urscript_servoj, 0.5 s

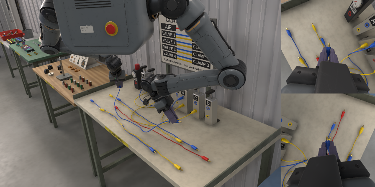R joints 7 41 -86 121 17 -112 157, 130 -201 133, 1 -50 -87, -100 -1 0, 13. L joints 39 45 -80 104 -40 -65 132, 450 220 138, 48 16 -86, 32 -95 0, 13. Torso joints 678. Base. Camera -850 -446 774, 83 34 -44, 33 -94 -9
servoj([0.1147, 0.7110, -1.4998, 2.1179, 0.2895, -1.9540, 2.7384]) # right
rq_move(220) # right
servoj([0.6837, 0.7881, -1.3908, 1.8078, -0.6940, -1.1272, 2.3122]) # left
rq_move(220) # left
set_torso([0.678])
set_base([0.000, 0.000, 0.0000])

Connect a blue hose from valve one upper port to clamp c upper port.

servoj([0.2187, 0.7787, -1.4357, 2.1541, 0.1509, -1.8621, 2.4228]) # right
rq_move(255) # right
servoj([0.7866, 0.6273, -1.5188, 1.8147, -0.6681, -1.0893, 2.1088]) # left
rq_move(255) # left
set_base([0.000, 0.000, -0.0003])
